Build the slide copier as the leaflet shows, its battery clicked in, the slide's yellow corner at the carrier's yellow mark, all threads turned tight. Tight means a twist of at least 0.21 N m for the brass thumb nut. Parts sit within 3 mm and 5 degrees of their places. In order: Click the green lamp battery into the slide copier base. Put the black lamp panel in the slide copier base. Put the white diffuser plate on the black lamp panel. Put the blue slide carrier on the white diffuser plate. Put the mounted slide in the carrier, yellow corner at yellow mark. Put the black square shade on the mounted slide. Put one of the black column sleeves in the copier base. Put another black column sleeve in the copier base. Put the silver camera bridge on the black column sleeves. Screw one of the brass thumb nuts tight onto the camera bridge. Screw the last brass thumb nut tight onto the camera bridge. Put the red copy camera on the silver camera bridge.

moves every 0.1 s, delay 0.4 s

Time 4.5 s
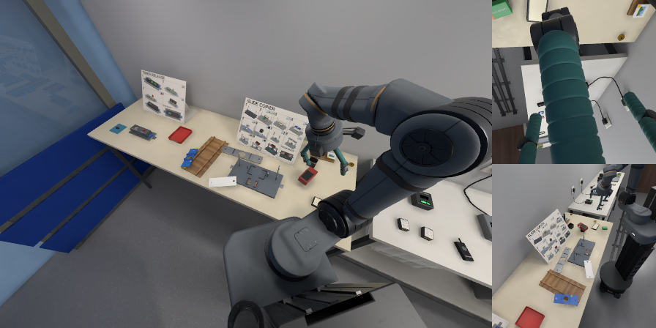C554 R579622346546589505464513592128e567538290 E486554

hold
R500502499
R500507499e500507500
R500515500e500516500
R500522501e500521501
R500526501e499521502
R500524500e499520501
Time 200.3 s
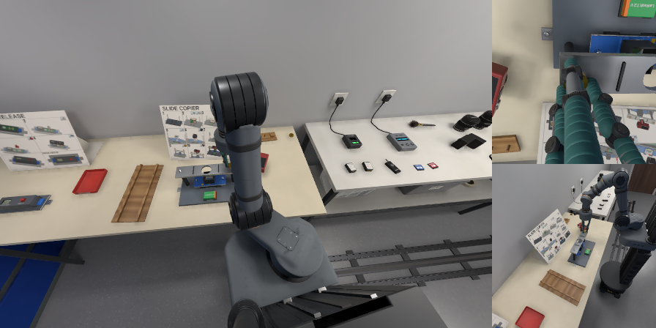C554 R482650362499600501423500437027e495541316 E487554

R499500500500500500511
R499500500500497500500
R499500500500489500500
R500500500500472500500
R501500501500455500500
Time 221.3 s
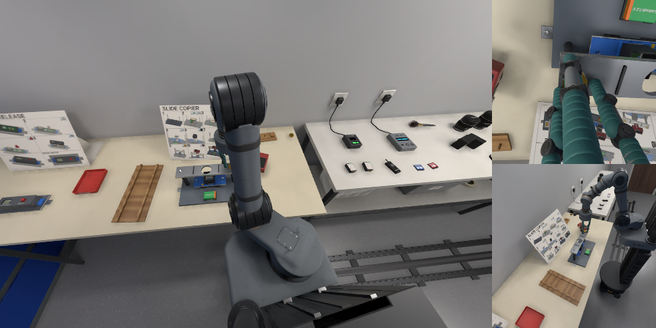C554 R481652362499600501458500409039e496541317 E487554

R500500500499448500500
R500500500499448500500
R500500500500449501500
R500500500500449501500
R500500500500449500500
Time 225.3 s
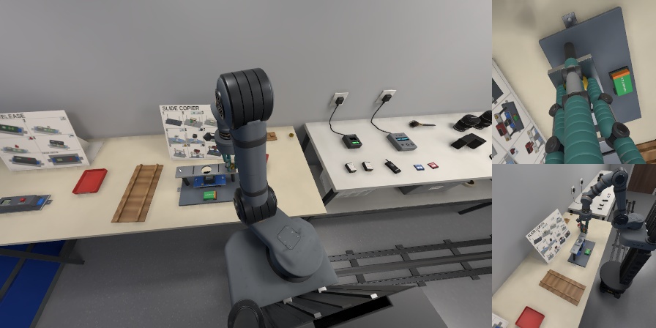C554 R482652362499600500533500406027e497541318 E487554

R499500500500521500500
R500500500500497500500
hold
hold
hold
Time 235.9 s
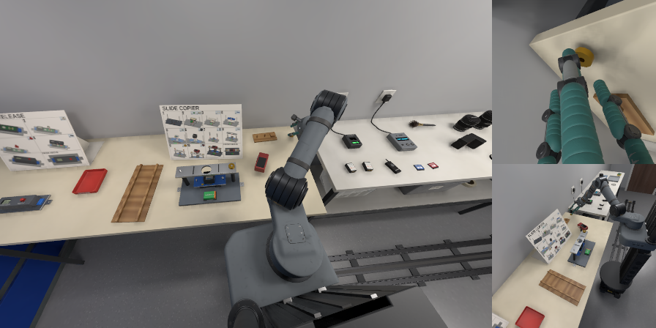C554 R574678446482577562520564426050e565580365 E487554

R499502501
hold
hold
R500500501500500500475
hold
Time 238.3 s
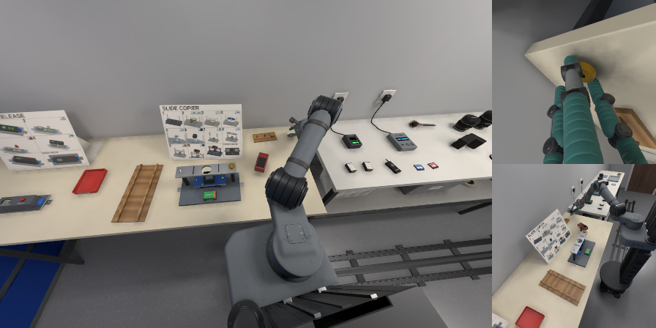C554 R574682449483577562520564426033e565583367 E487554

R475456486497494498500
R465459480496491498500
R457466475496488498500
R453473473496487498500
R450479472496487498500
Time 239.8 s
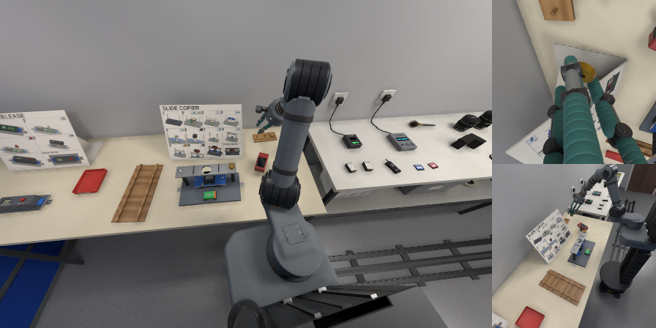C554 R513643415463585537563552443033e530545341 E487554

R447495469499485502500
R447495470499485502500
R448495470499486503500
R449495470500486503500
R448494470500486504500
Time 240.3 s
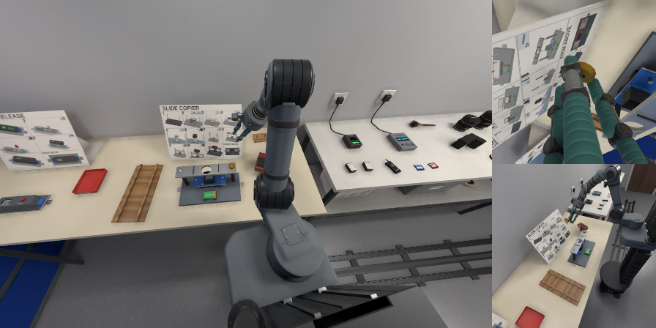C554 R484641398454585523576552461033e518542333 E487554

R448494470500486504500
R448495470501486504500
R448495470501486505500
R449494471501487505500
R455495474501488505500
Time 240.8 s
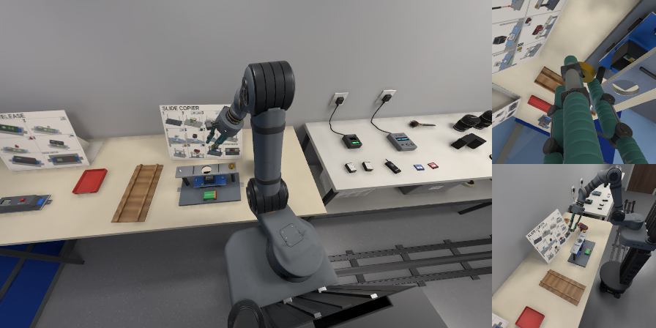C554 R454638381445583509581556483033e507542328 E487554

R462496478501490505500
R473497484501493504500
R483497490501496503500
R492498495
hold
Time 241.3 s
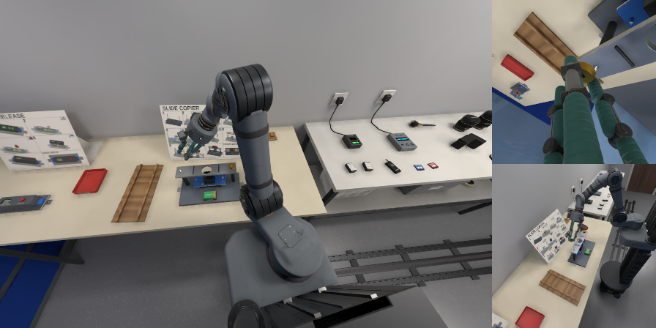C554 R428635366438578497578562503033e497543326 E487554

hold
hold
hold
hold
hold
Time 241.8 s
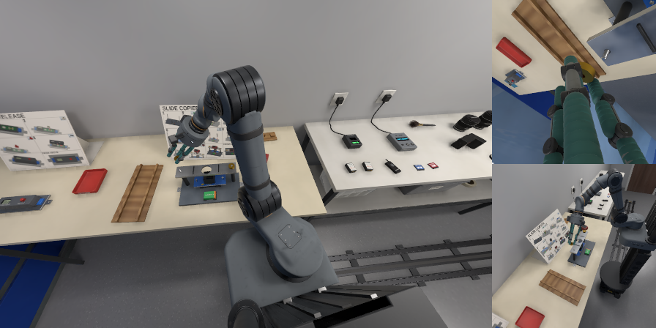C554 R423635363436576495576564506033e495543326 E487554

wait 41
R499508494
R498515488
R498517486
R498515487
R499509492
hold
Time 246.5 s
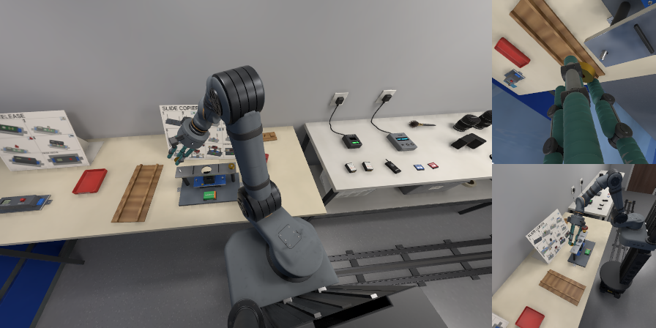C554 R423638361436576495576565506033e494543326 E487554

hold
hold
R500500500
hold
hold
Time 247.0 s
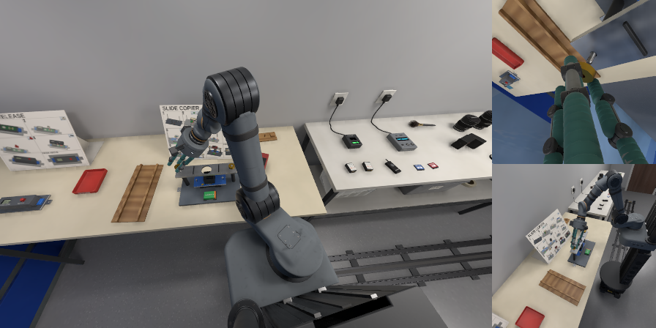C554 R422642357436577495576564506033e492544325 E487554

hold
R500501500
R500503500
R500505500
R500505500
R500504500
R500500500
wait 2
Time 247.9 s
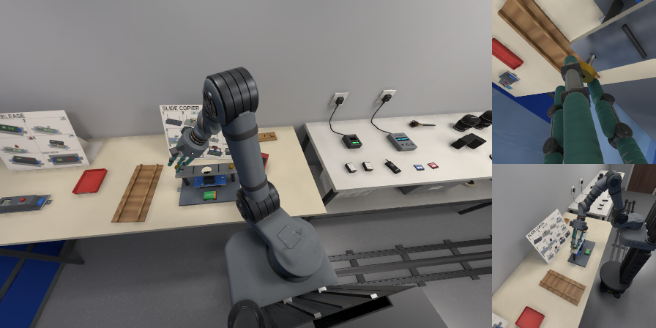C554 R422644357436577495576564506033e491544326 E487554

hold
hold
hold
hold
hold
hold
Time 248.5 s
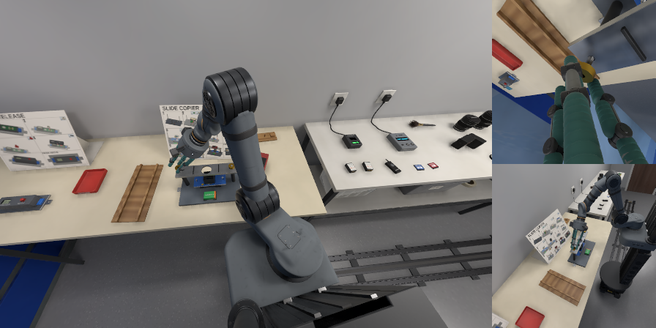C554 R422644357436577495576564506033e491544327 E487554

R500500500
R500501500
R500502500
R500503500
hold
R500502500
R500502500
R500502500
R500502500
R500502500
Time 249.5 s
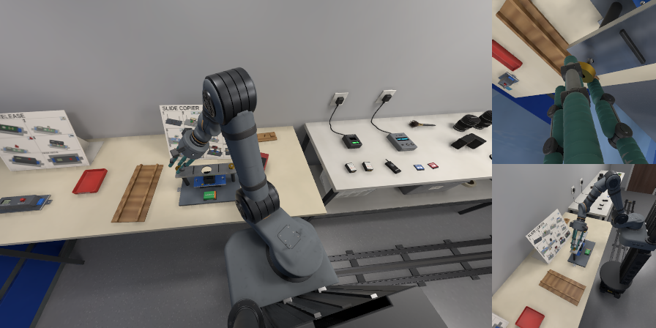C554 R423645357436577495576564506033e491545327 E487554

R500502500
R500502500
R499502501500500501500
hold
R499502501
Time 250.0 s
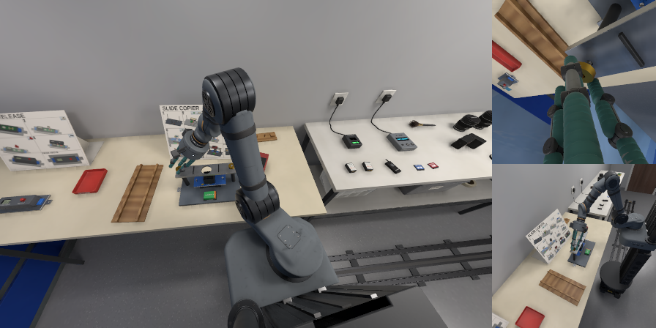C554 R423647357436577495576564506033e490545328 E487554

hold
hold
hold
R500502500
hold
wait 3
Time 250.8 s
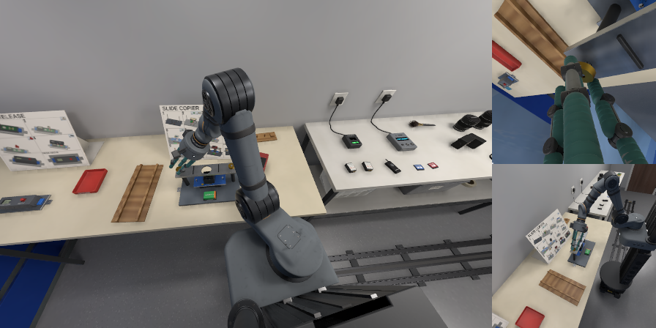C554 R422647357435576495576565506033e490545329 E487554

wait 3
R500502499
R499502499
R498502500
R499502501
hold
hold
R500502502
hold
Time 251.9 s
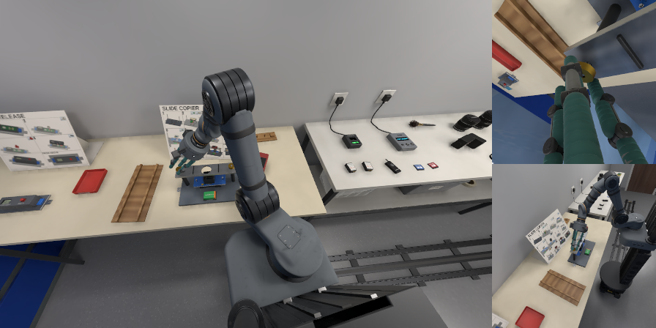C554 R422647357435576495576565506033e490545329 E487554

R501502501
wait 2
R502503500
R502502499
R501502499
R500502498
hold
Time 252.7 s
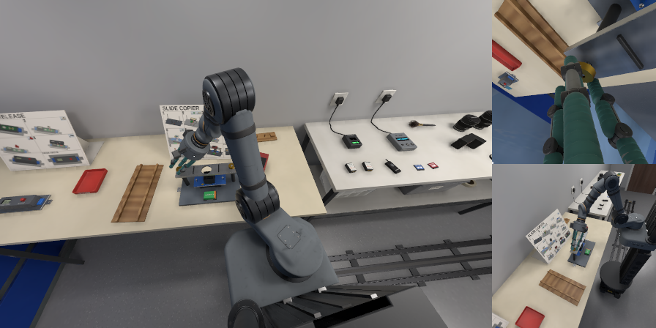C554 R423647357435576495576565506033e490545329 E487554

R500503498
R499503497
R498502498
R497502498
hold
R496502499
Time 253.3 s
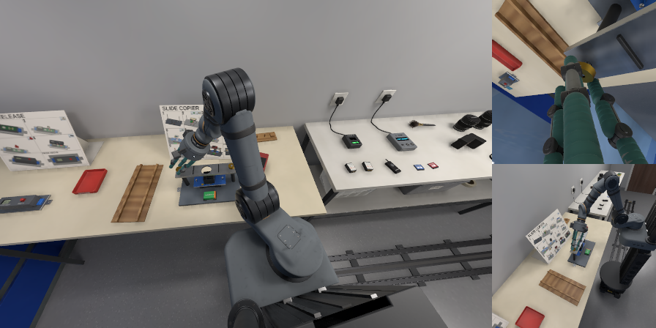C554 R422647357435576495576565506033e490545328 E487554

R496502500
hold
R496502501
R497502501
R498502501
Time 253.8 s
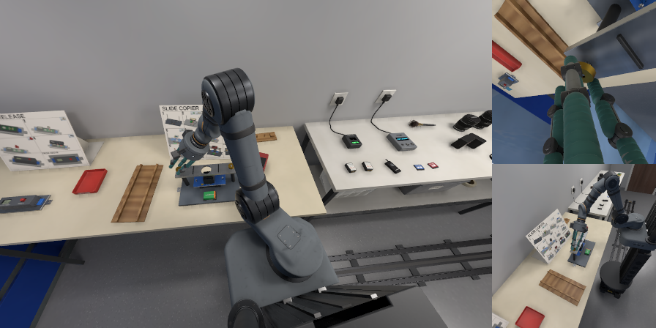C554 R422647357436576495576564506033e489545328 E487554

R499502501
R500502500
hold
R501502499
hold
hold
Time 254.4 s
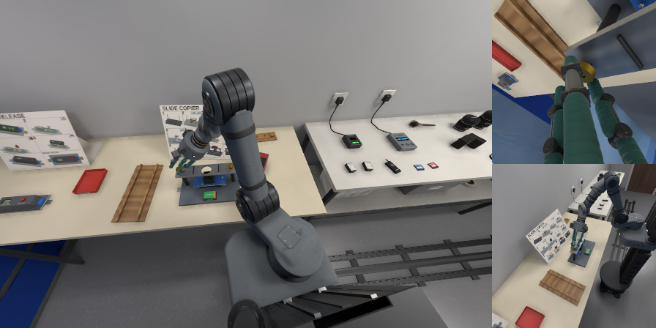C554 R423647357435576495576565506033e490545329 E487554

hold
R502503500
hold
R503502499
R504502499
R505502500
R506503499
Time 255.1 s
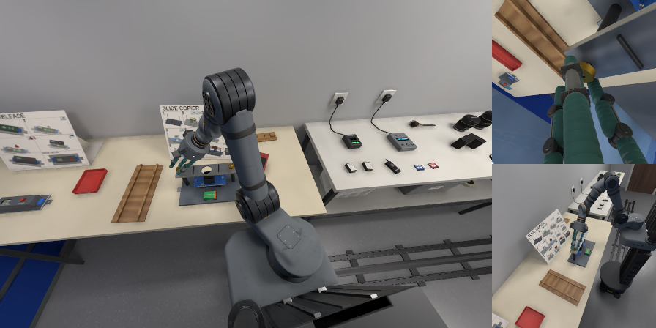C554 R423647357435576495576565506033e490545329 E487554

R506502498
R505503498
R504503499
R502503499
R501503500500501498500
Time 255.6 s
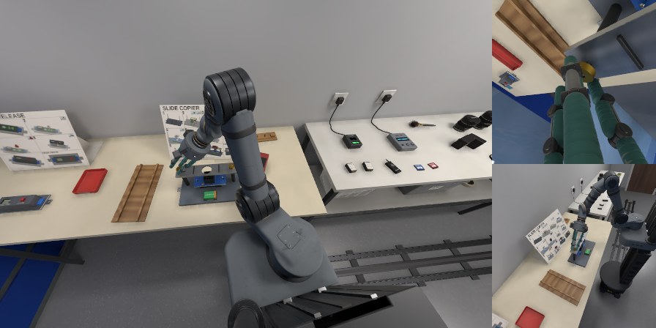C554 R423647357434575495575566506033e491545329 E487554

R500503500
R499502500
hold
R499503500
hold
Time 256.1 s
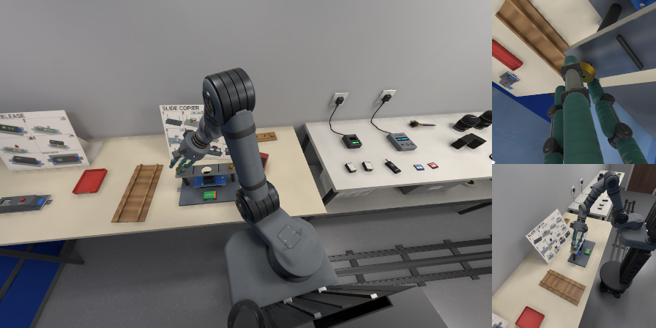C554 R422647357435576496576565505033e490545328 E487554

R499502500
R499502499
hold
R500503498
R500502497
R499502496
R499503495
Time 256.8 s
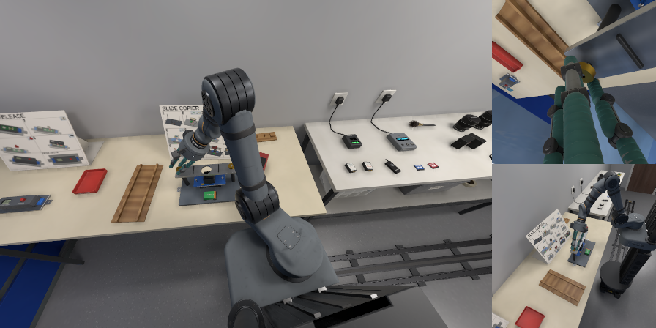C554 R422647357436576496576565505033e490545328 E487554

R499503494
R499502492
R498502492
R498503493
R498503495498500500500
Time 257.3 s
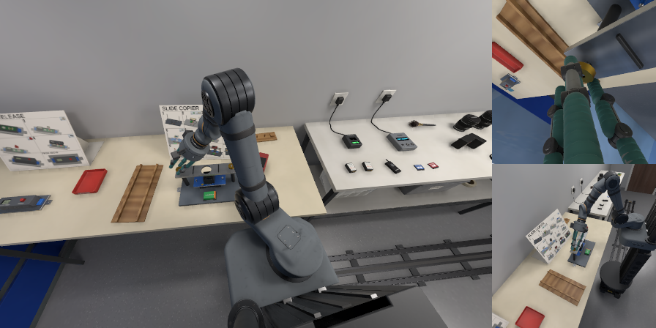C554 R422647357435576497576565505033e490545327 E487554

R498502496
R499503498
R499503499499500500500
R499502500
hold
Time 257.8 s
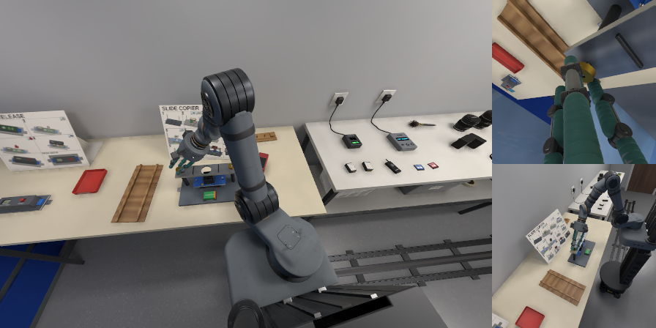C554 R422647357435576498576565505033e490545327 E487554

R500503500
R500503501499501500500
hold
R500502500499500499500
R499502500
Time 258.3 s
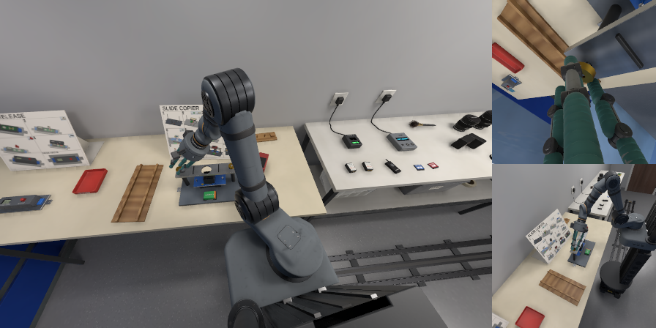C554 R422647357435576497576565505033e490545328 E487554

R499503500
R498503500
R497502500
R496502500
R495503500
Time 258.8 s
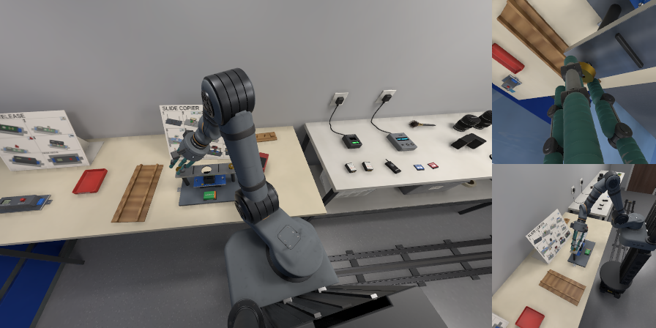C554 R422647357435576497576565504033e490545328 E487554

R494502501
hold
R495502501
R497502500
R498502500
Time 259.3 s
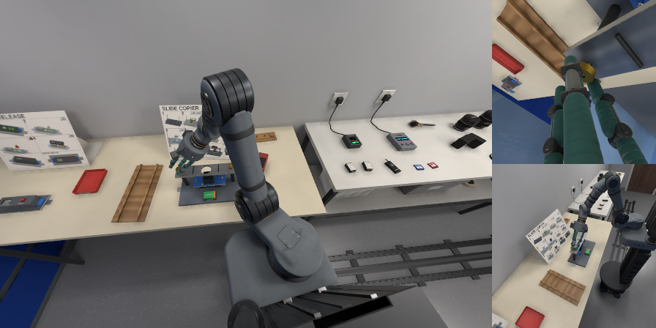C554 R422647357436577497577564504033e489545328 E487554

R499502499
R500502499
R501502499
hold
hold
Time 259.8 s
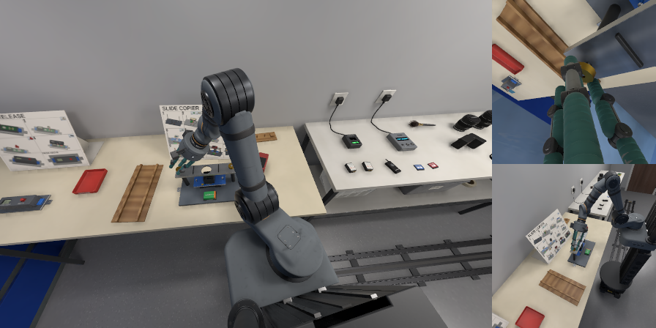C554 R422647357436577497576564504033e490545327 E487554

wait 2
R501503500
R500503501
R500502501
R500502502
R500502503
R500502505
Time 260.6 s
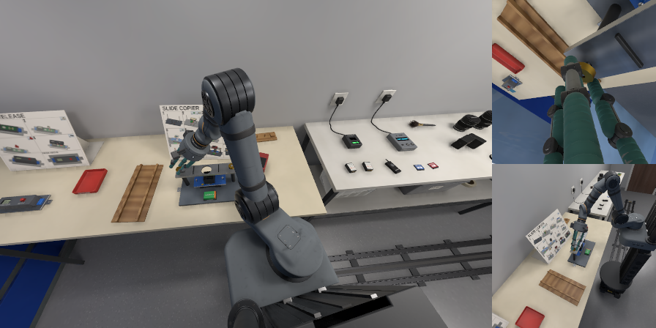C554 R422647357435576497576565504033e490545328 E487554

R499503506
R500502507
hold
R501502505
R501502504
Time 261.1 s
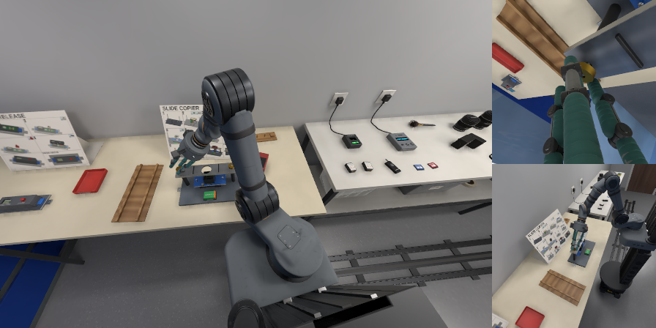C554 R422647358435576496576565504033e490545329 E487554

R501502502501500500500
R501502501
R501502500501499499500
R501502499
hold
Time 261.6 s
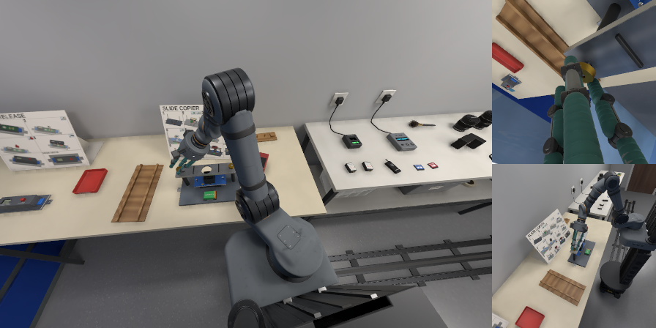C554 R423647357435576496576565504033e490545329 E487554

R501502499500500500500
hold
hold
R501503499
R502502500
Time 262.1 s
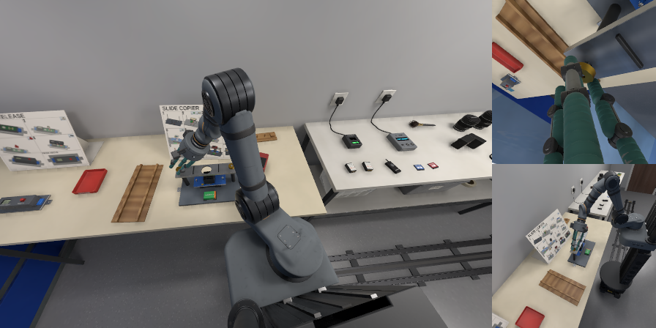C554 R423647357435576496576565504033e490545328 E487554

hold
R503503501
R504502501
R505502501
R506502502
R507502502
hold
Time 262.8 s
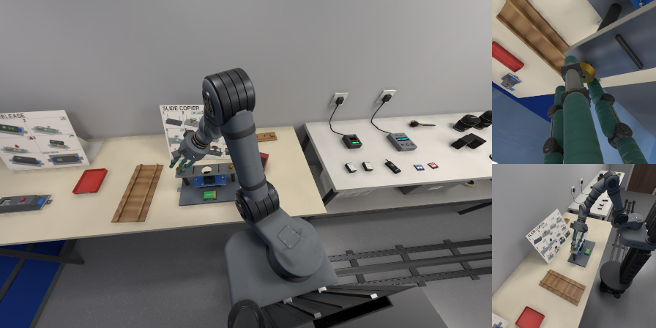C554 R423647357435576496576565504033e491545328 E487554

R505503502
R503503501
R502502501
R500502501
R500503501
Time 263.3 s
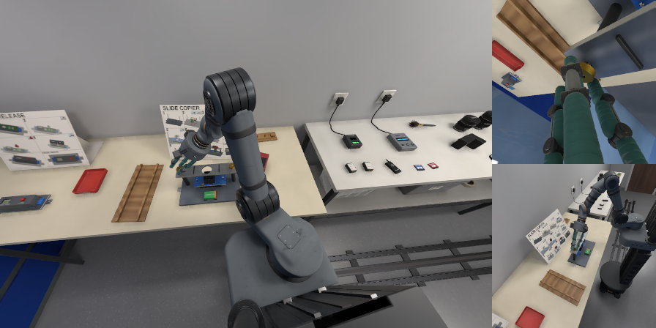C554 R423647357434575496575566504033e491545329 E487554

R499503501
R499502500
hold
hold
R499503499
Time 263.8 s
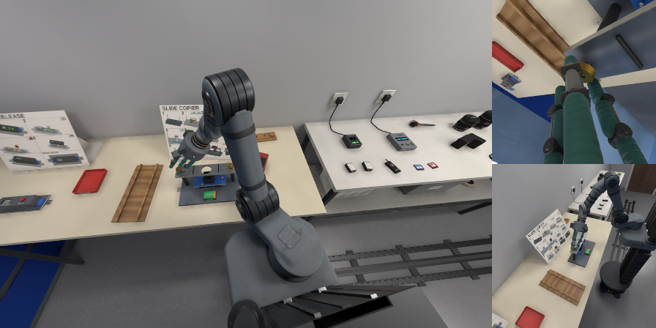C554 R422647357435576496576565504033e490545329 E487554

R500502499500499499500
hold
R501503499
R502502498500500500500
R502502497
R503503496
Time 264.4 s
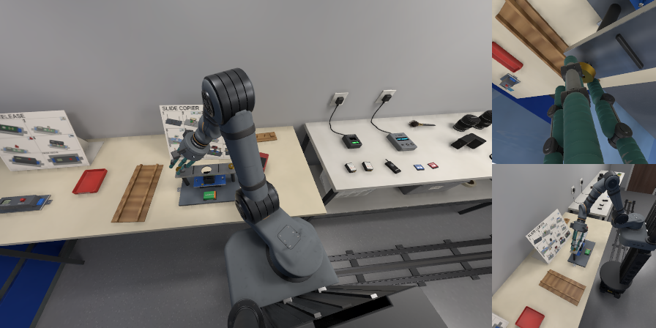C554 R423647357436576496576565505033e490545328 E487554

R504502495
R504502494
R504503495
R503503496
R502503497
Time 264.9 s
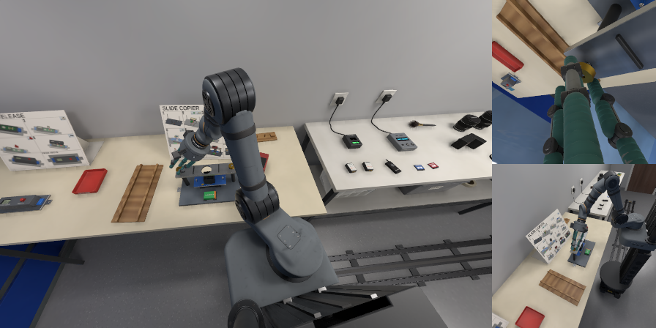C554 R423647357435576497575565505033e491545327 E487554

R500503498499500499500
R499503499499501499500
R499503500
R499502501
hold
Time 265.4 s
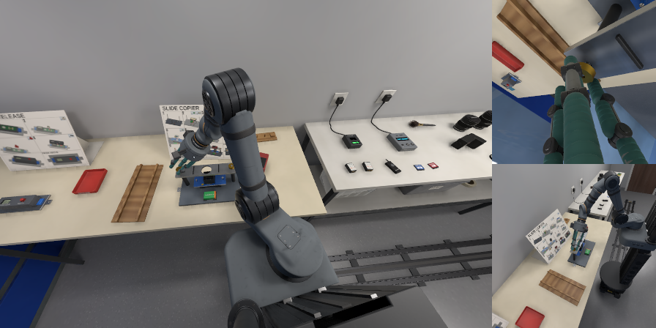C554 R423647357435576497575565505033e490545328 E487554

R499503501
hold
R499502500
hold
R499502499
R499503498
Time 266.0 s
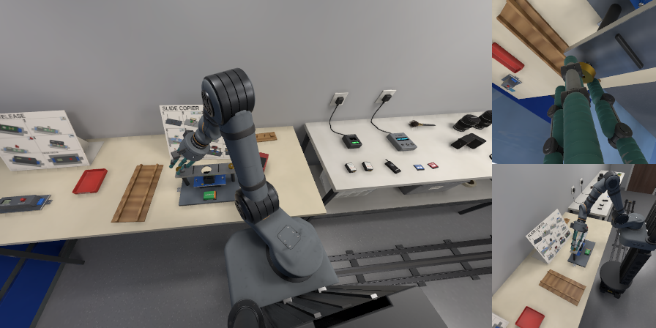C554 R422647357435576497576565504033e490545328 E487554

R498503498
R498502496
R498502495
hold
hold
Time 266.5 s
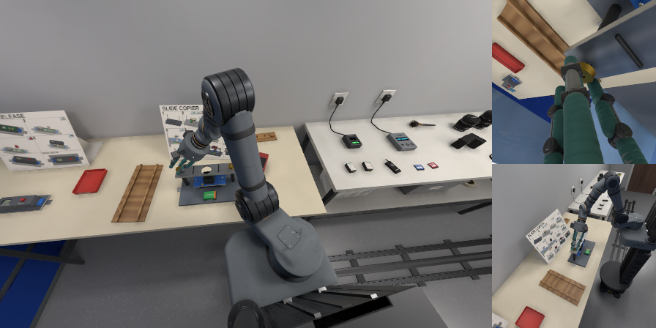C554 R422647357435576497576565504033e490545328 E487554

hold
R499500499500500500500
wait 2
R499500499
hold
R500500500
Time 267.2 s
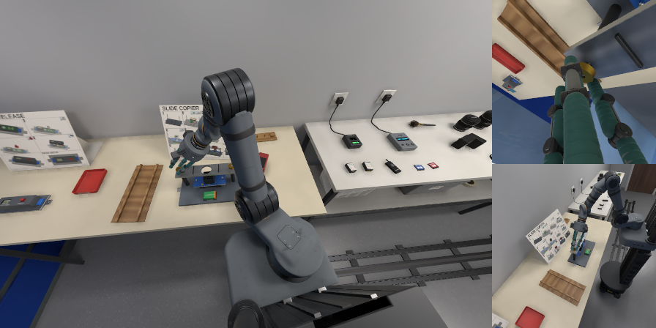C554 R423647357435576498576565504033e490545327 E487554

hold
hold
hold
R500500500500500500511
hold
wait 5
